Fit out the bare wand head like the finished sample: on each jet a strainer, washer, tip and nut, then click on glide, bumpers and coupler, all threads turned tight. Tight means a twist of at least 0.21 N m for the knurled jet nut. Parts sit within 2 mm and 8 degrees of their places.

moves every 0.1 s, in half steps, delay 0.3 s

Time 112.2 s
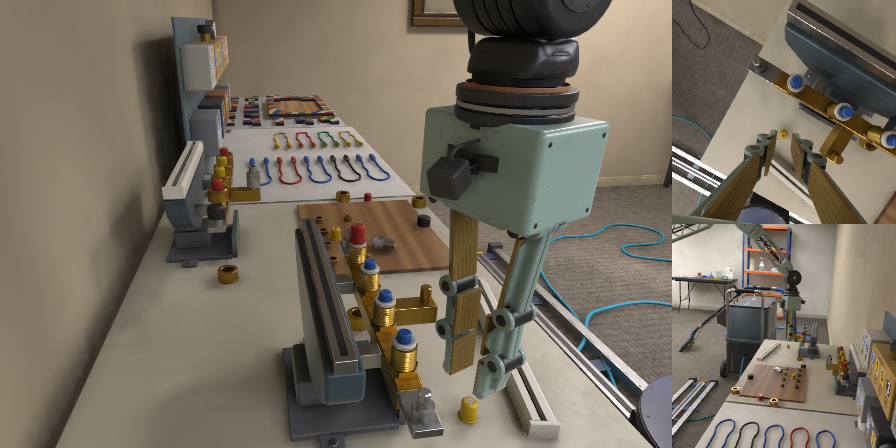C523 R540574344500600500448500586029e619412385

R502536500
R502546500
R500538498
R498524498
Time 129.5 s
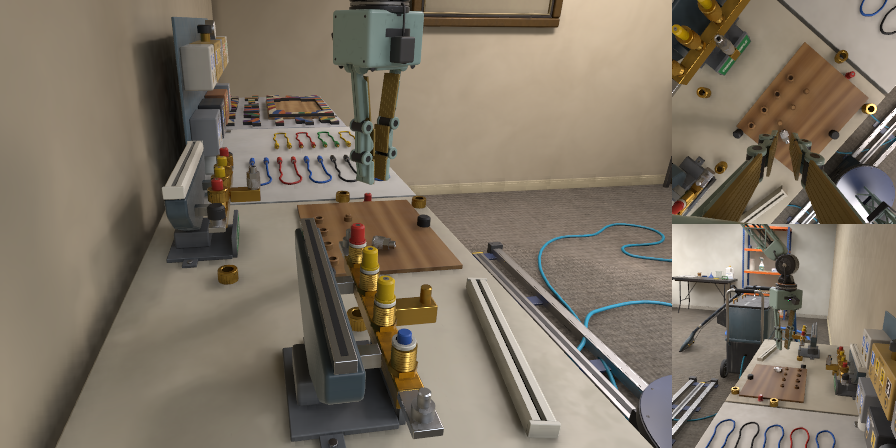C523 R522554446500600499578501563024e613393448

R505530608504530501500
R507530608504530501500
R505528608502528500500
R505530608502526500500
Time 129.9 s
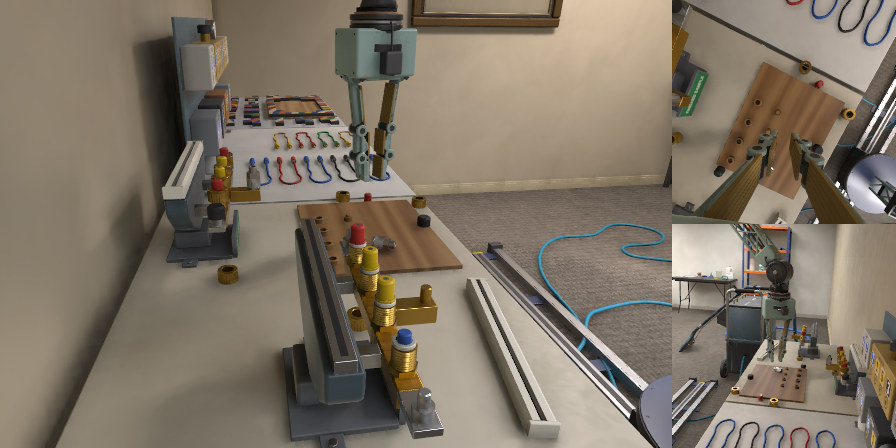C523 R523561469500600499590500543024e611397461

R505532606502522500500
R504530593502518500500
R503530579502514500500
R503524552504510501500
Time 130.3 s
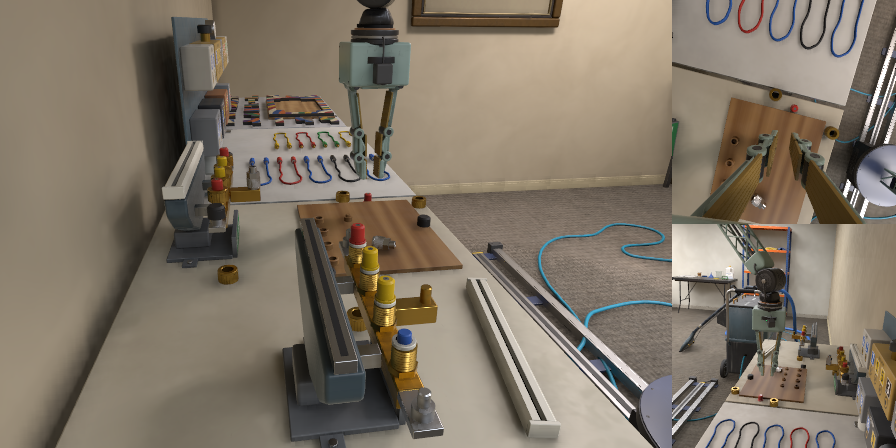C523 R525567491500600499597500524024e610401475

R500520529
R500514510
R499512504
R500506500
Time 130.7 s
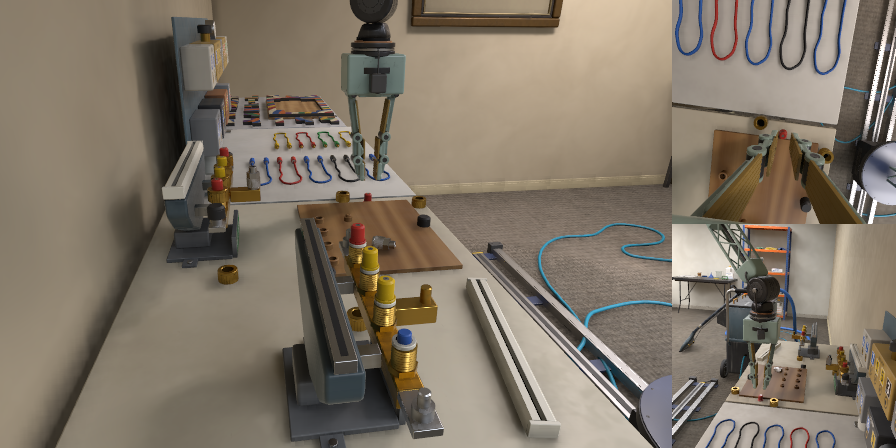C523 R526573506500600499599500514024e609407486

hold
hold
hold
hold
